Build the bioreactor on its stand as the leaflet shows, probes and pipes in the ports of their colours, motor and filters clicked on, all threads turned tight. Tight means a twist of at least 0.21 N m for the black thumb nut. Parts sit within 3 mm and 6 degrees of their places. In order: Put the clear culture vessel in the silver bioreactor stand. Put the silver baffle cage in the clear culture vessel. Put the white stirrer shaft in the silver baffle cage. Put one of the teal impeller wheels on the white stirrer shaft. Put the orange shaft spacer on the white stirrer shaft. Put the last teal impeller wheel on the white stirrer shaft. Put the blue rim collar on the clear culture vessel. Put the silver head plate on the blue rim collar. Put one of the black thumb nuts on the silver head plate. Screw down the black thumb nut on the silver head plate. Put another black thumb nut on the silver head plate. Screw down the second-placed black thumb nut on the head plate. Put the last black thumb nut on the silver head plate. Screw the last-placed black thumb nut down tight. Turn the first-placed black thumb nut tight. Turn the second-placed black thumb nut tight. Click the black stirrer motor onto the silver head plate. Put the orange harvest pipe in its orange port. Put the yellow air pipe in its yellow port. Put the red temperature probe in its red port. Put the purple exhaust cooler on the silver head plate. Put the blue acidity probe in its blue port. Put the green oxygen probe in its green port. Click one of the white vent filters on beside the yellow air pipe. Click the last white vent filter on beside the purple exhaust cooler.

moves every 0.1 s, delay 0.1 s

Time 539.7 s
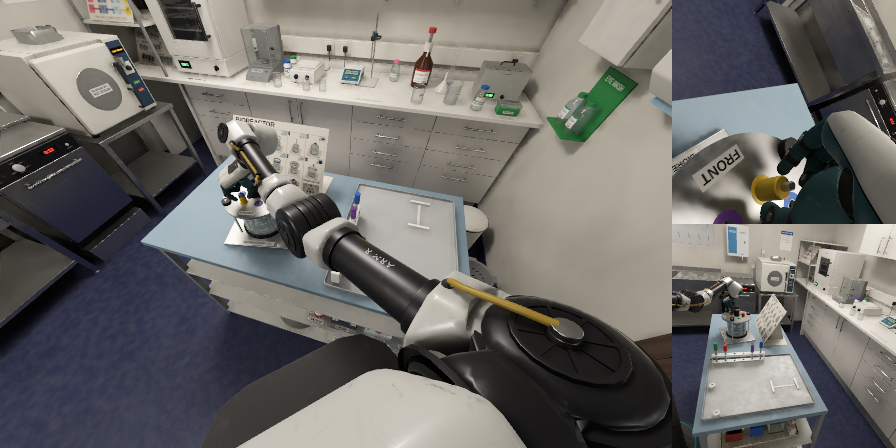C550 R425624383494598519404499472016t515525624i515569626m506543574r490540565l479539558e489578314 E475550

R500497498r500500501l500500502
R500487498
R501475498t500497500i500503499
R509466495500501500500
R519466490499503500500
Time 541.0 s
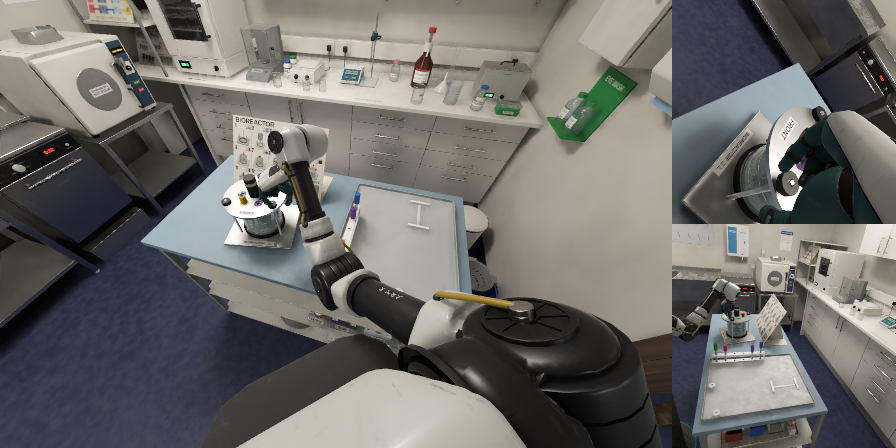C550 R461618367498599512400499495020t515522624i515572625m507543574r490540566l478539559e502608302 E475550

R559515475495511499500
R557515476495510499500
R553514478495509500500
R547512480495509500500
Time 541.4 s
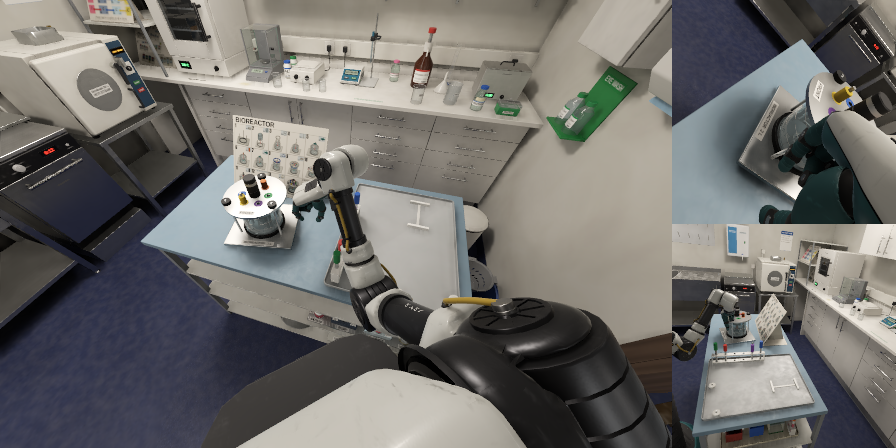C550 R484624358500600507400499510020t515522624i515572625m507543574r490540566l478539559e523622296 E475550

R540510482496508500500
R533508485497506500500
R526506487497505500500
R520504490498504500500
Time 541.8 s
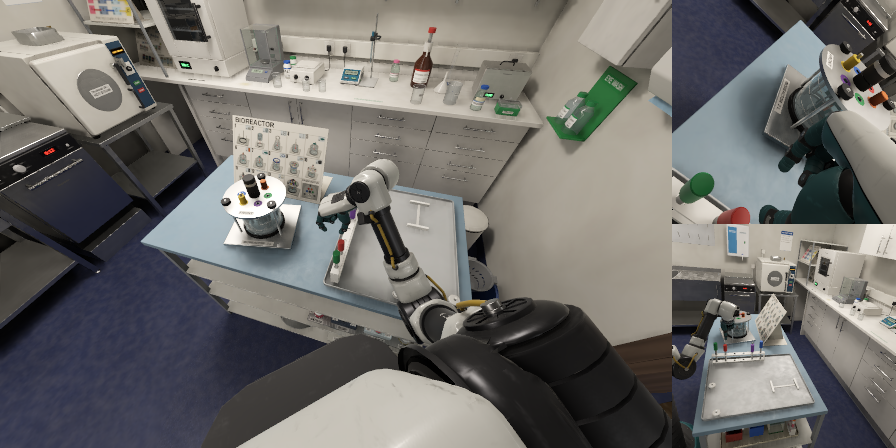C550 R500629352500600502402500520020t515522624i515572625m507543574r490540566l478539559e549626291 E475550

R514503493499503500500
hold
hold
R498499499
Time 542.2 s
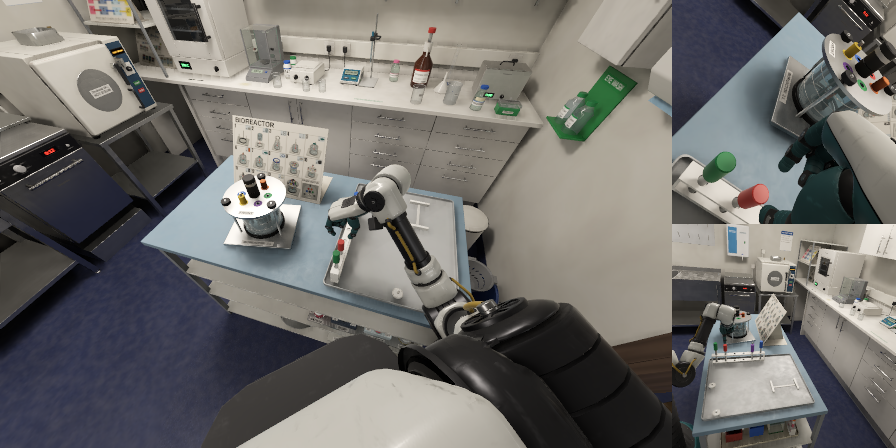C550 R505630349500600500403500523020t515522624i515572625m507543574r490540566l478539559e562624288 E475550

hold
hold
hold
R500499500
R499499501
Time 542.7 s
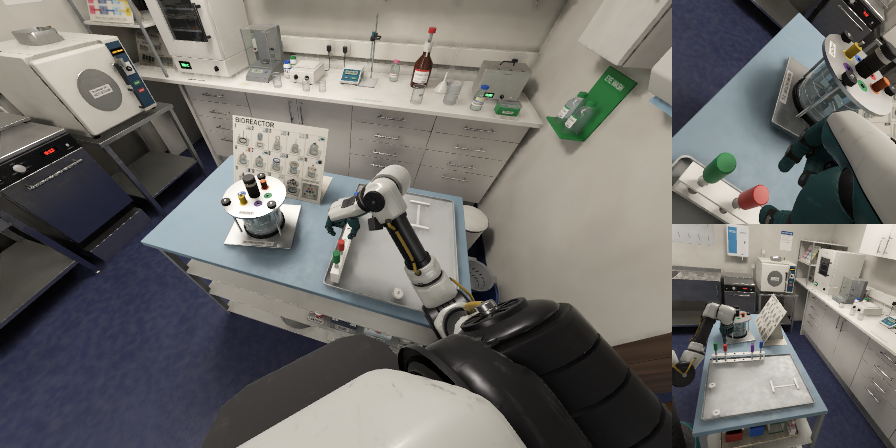C550 R505630349500600500403500523020t515522624i515572625m507543574r490540566l478539559e562624288 E475550

hold
hold
hold
R499503499
R499508500
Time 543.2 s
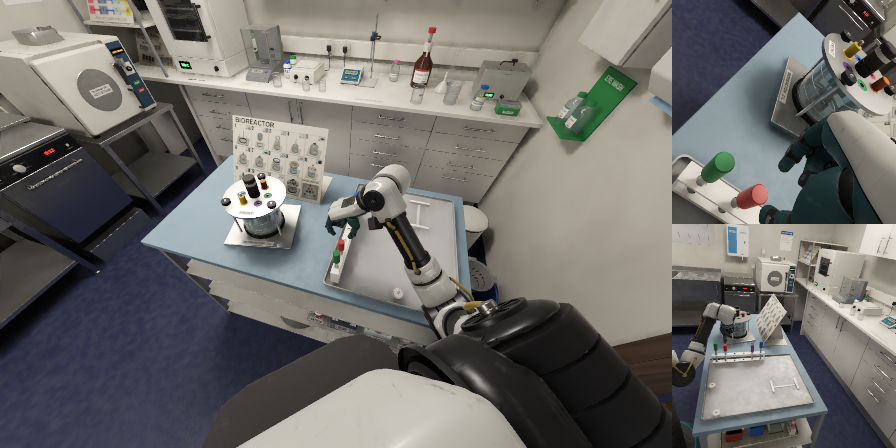C550 R505630350500600500403500523020t515522624i515572625m507543574r490540566l478539559e562624288 E475550

R499513500499500500500
R499514500
R499513499
R499511499
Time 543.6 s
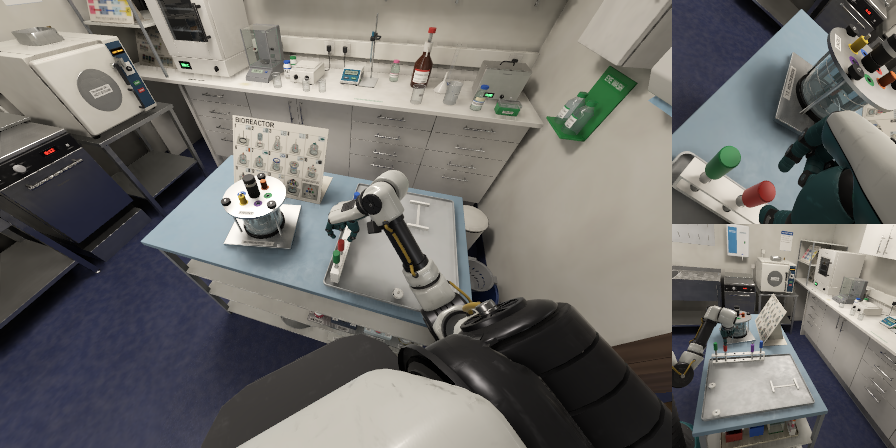C550 R505635350500600499403500523020t515522624i515572625m507543574r490540566l478539559e561625286 E475550

R499510499
R499508499
R498506499
R499504499
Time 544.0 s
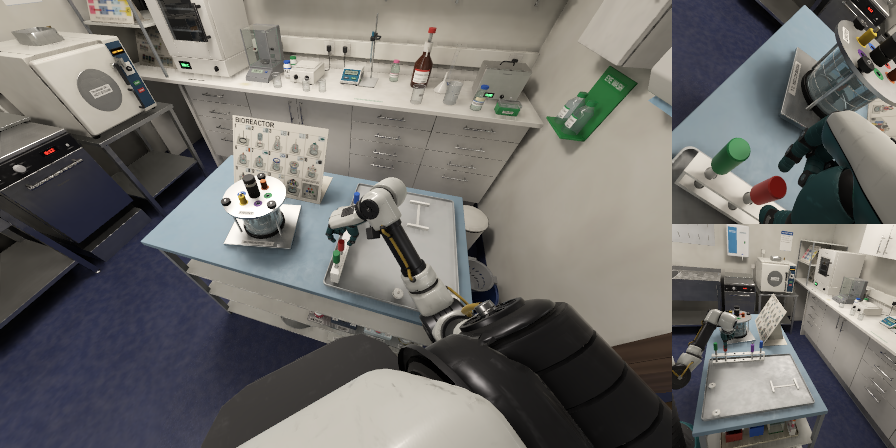C550 R505640350500600499403500523020t515522624i515572625m507543574r490540566l478539559e560627284 E475550

R499502500
hold
hold
Rt500506500i500497500
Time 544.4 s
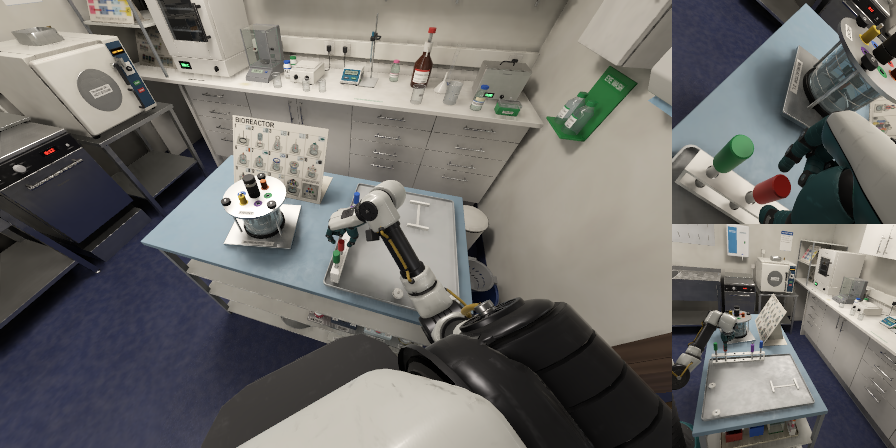C550 R505641350500600500403500523020t515522624i515572625m507543574r490540566l478539559e560627283 E475550

hold
Ri500497500
Rt500504500i500497500
Rt500504500i500497500
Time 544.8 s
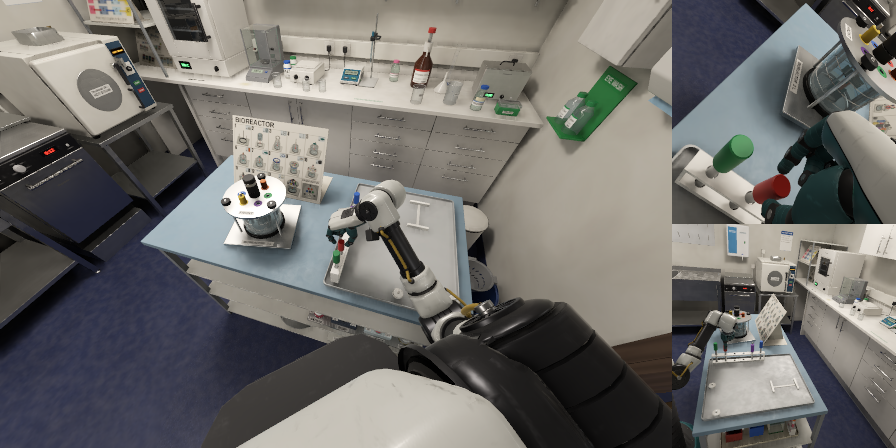C550 R505641350500600500403500523013t515528624i515569625m507543574r490540566l478539559e560627283 E475550

Rt500504500i500497500
Rt500504500i500497500
Rt500504500i500497500
Rt500501500i499500500
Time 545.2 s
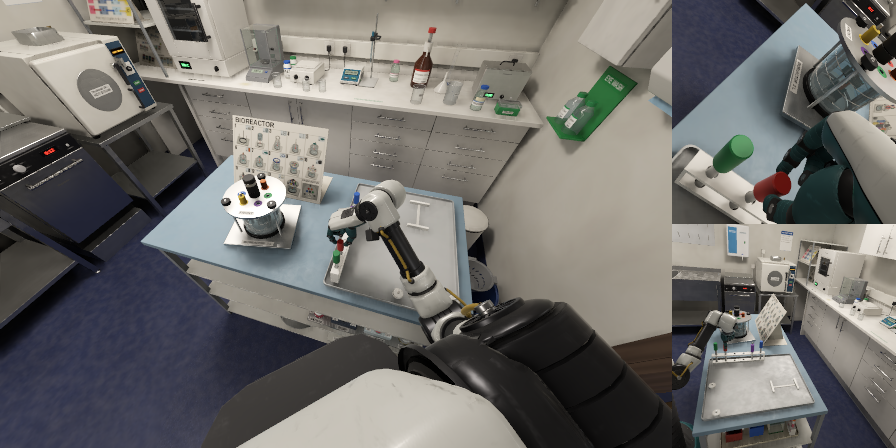C550 R505641350500600500403500523007t515532625i516566625m507543574r490540566l478539559e560627283 E475550

Rt500505498i500495499m500500499r500501499
Rt500510496i501489497m500500497r500500497l501500497
R499499499t501513496i502486496
Rm500500497r500500497
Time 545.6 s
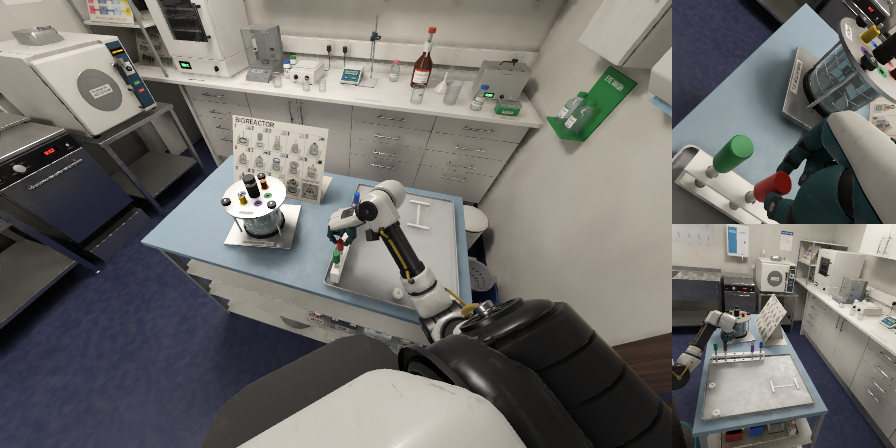C550 R505641350500600500403500523005t515534624i515565625m507543572r490540564l479539558e560627283 E475550

Rt501513496m500500497r500500497l501501498
Rm500500497r500500497l501501498
Rm500500497r500500497l500501498
hold
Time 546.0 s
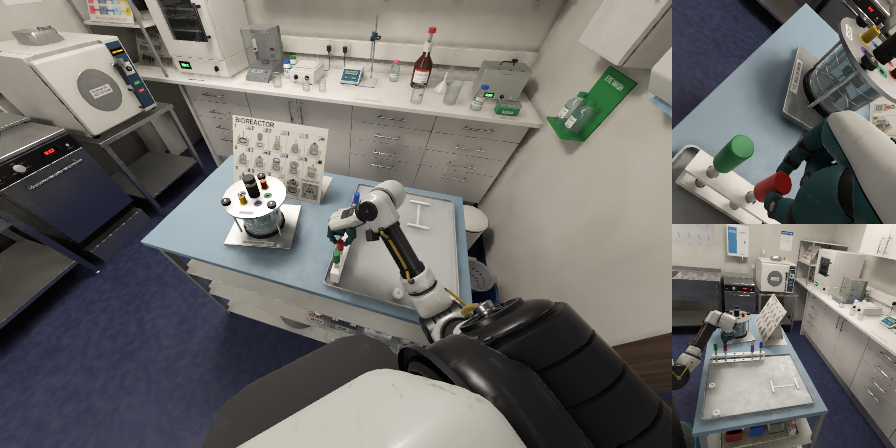C550 R505641350500600500403500523005t516534624i515565625m507543568r490540560l479540554e560627283 E475550

Rm500500497r500501497l500500498
R499492499
R499481499t500512496i502487496m500500497l500501498
R499467500
R499455500m500501498r499501499l500501499
